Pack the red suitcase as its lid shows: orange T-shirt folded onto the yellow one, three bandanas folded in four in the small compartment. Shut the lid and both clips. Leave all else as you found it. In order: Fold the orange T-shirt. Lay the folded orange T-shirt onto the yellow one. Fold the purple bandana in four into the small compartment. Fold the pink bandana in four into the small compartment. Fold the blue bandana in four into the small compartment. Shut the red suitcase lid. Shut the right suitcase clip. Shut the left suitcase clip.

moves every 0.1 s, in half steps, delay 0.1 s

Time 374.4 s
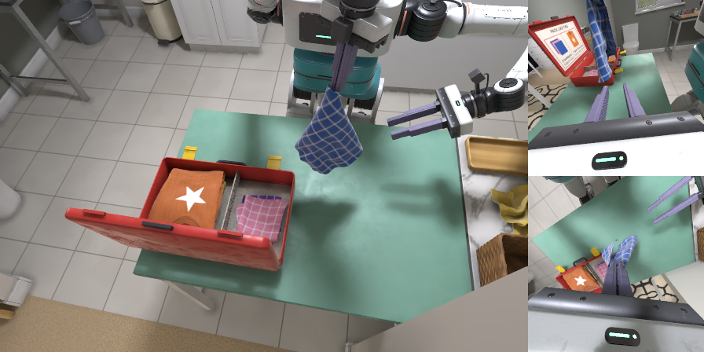C560 R523638387489599491570501428002e491595452 L561681389407536497499506600031e671655449

L459482511482504507500
L457484511481504509500
L455488511481504509500
L452492509483504509500
L450496509486502507500
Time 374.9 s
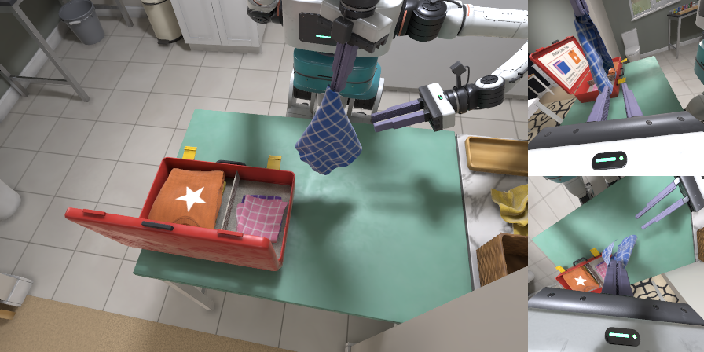C560 R523638387489599491570501428002e491595452 L549676391404528495502523597028e670655445

L450500507488502505500
L450506503
L450512497
L453514493
L461514492
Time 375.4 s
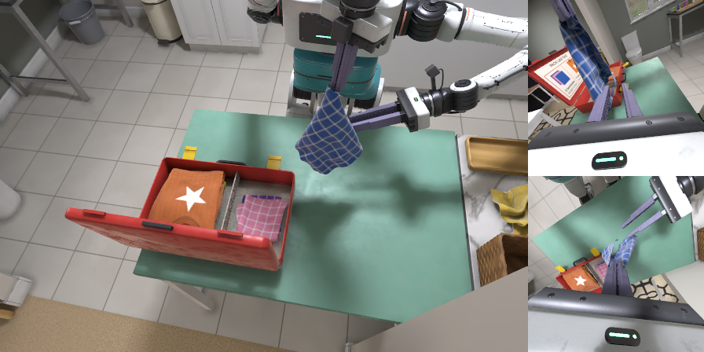C560 R523638387489599491570501428002e491595452 L535678392403525495503529596028e666656433

L478508495
hold
hold
hold
L490502499
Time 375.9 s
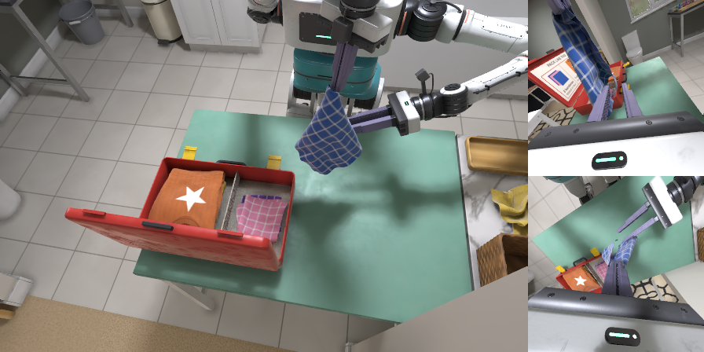C560 R523638387489599491570501428002e491595452 L531679391403525495502529596028e664657428

L478506499
L472508498
L472510498500500500494
L474508498
L478506497
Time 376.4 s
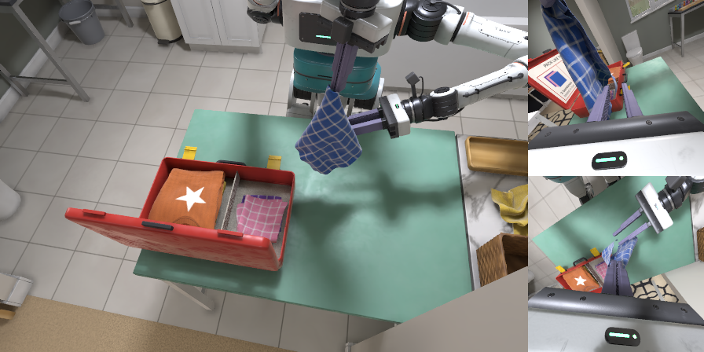C560 R523638387489599491570501428002e491595452 L525681391403525495503529596028e660658422

L486504499
hold
hold
L502500500498500500478
hold
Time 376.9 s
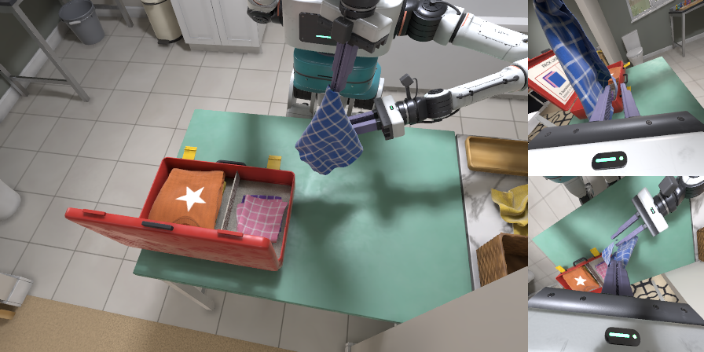C560 R523638387489599491570501428002e491595452 L522682390403525495502529596012e658658419

hold
hold
hold
hold
hold
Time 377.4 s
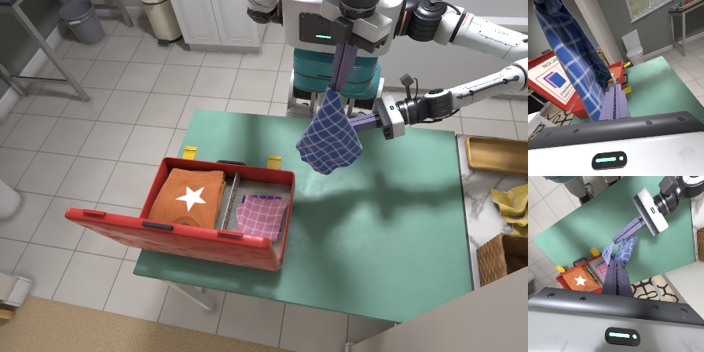C560 R523638387489599491570501428002e491595452 L523682390403525495502530595002e658658419

hold
hold
R496504496500500498500e500498500 L505498510506498496500e502480504
R490508495502500496500e482502497 L511496519509496489500
R488510495502500494500 L515494523511494487500
R488512495501500492500 L517494523511496485500
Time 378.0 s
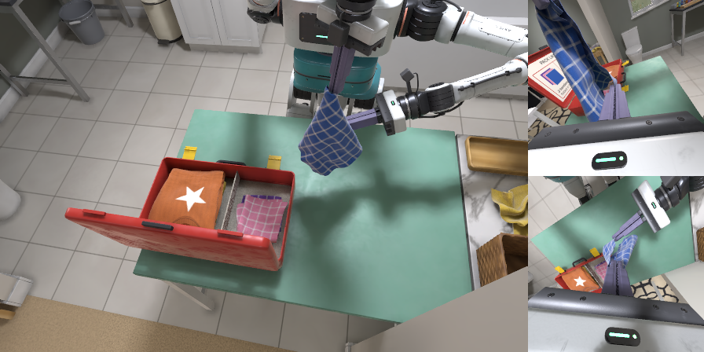C560 R522639386492599492570500429002e489595451 L524681393405529494502526597002e659655420

R488512495501500492500 L520490525513496485500
R490512497501500492500 L522488525515494483500
R492514499501500492500 L525488520515494483500
R492514500500500492500 L527486518515494483500
R494514500499498490500 L529484514515494481500
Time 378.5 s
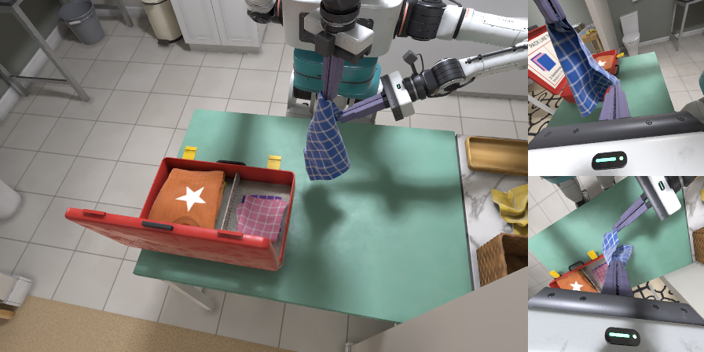C560 R519643385499600493570496428002e482595451 L530678399410544493499514599002e662650425

R494514502499498490500 L529482510513496479500
R494518502499498490500 L530480504509500479500
R494518502499498490500 L532478502505504478500
R494516502501498492500 L536476500502506476500
R496516504501498492500 L538474498501506476500
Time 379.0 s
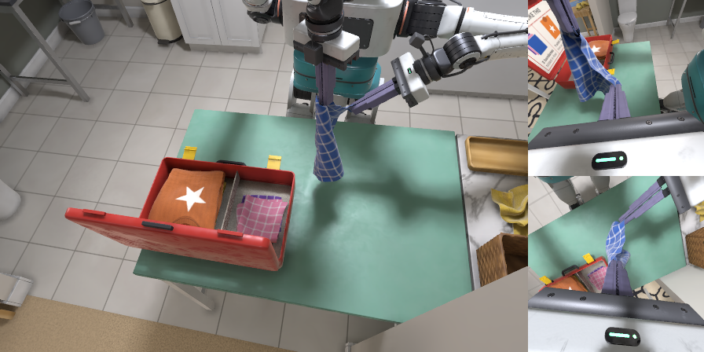C560 R517647385508599493570489430002e473594452 L539673401421561497500506600002e662647426

R498518504499498490500 L540472498501506476500
R498518506499498490500 L542470497501506476500
R496516506500498492500 L542468495502506476500e487466491
R498516506500498492500 L544468493503504478500
R500514508500498492500 L542470493501504480500
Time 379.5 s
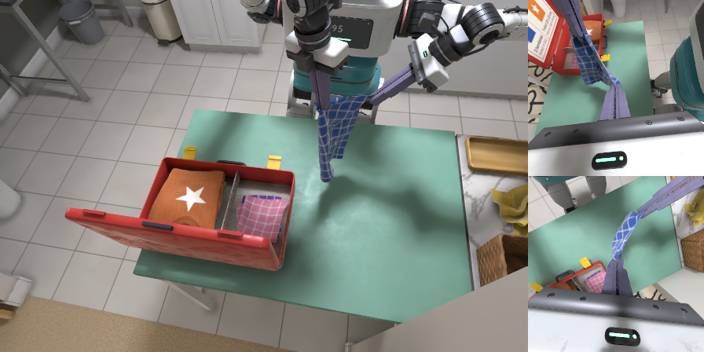C560 R516652387516598493571483431002e465595453 L550664400436577501506504600002e660640424

R500512508500498492500 L540470496501504480500
R500514508500498494500 L540472494501504482500
R500512508500498494500 L534476494501504484500
R498508504 L522486497
hold
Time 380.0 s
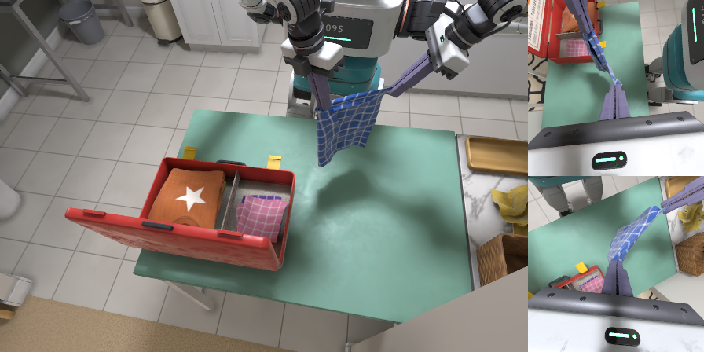C560 R518655389524597493571478433002e459596455 L560657398449586504510502599002e656634421

R492502499
hold
hold
hold
hold
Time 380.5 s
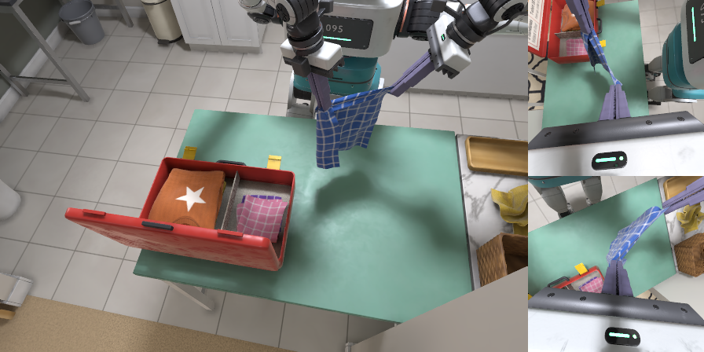C560 R518655389525597493570478433002e458596455 L560657398450586504510502599002e656633421

hold
hold
hold
hold
hold
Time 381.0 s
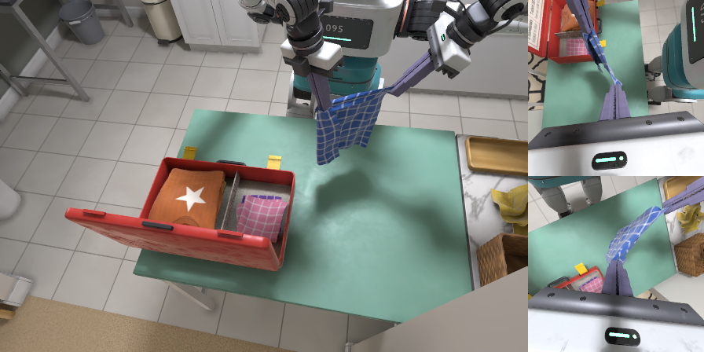C560 R518655389525597493570478433002e458596455 L560657398450586504510502599002e656633421

hold
hold
hold
hold
hold
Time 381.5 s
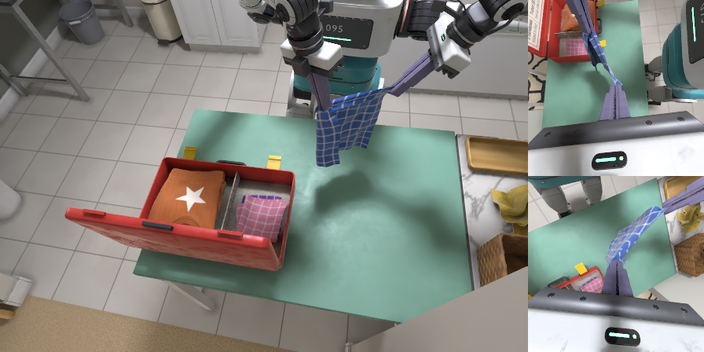C560 R518655389525597493570478433002e458596455 L560657398450586504510502599002e656633421

hold
hold
hold
hold
hold
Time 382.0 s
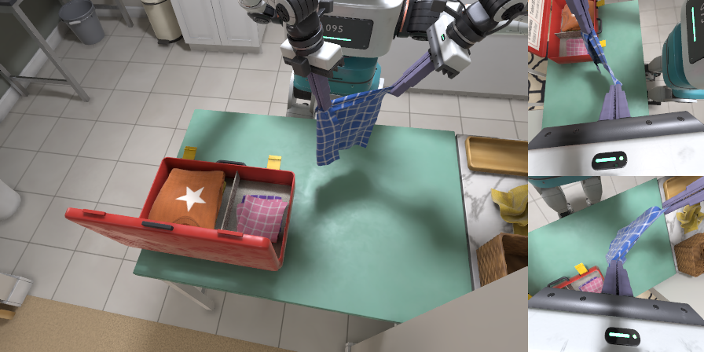C560 R518655389525597493570478433002e458596455 L560657398450586504510502599002e656633421

hold
hold
hold
hold
R502512502500498498500 L502492498500502494500
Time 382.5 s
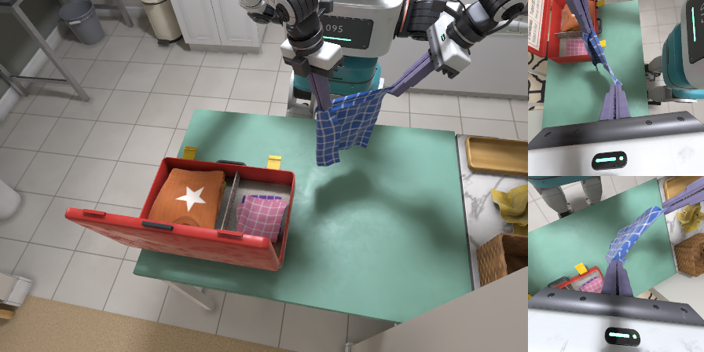C560 R518655389525597493570478433002e458596455 L560657398450586504510502599002e656633421

R514524507498496494500 L498482496499504488500
R523532509497496490500 L492474497499504486500
R529534508497496488500 L492472495499504486500
R537536508497494490500 L494470492501506486500
R539536508497496490500 L495468490501506486500e461456486
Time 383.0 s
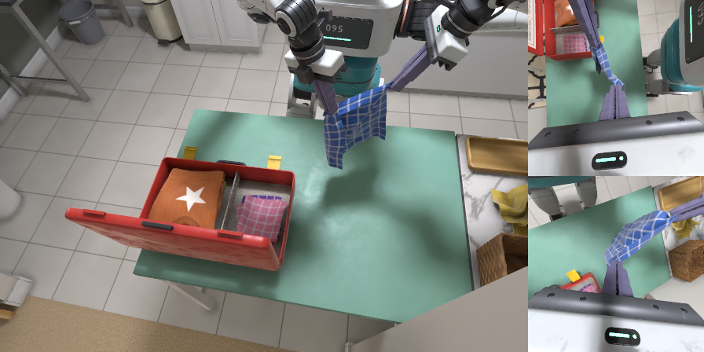C560 R524662391533594493571471436002e454598455 L559651397460591505514501599002e650626417

R539538508497496490500 L497466488499504486500
R536534506497496490530 L499466490497504486500
R532532502498498492500 L503468490497504486500
R526528500498498494500 L505472490497504488500
R516516501500498496500 L504482494
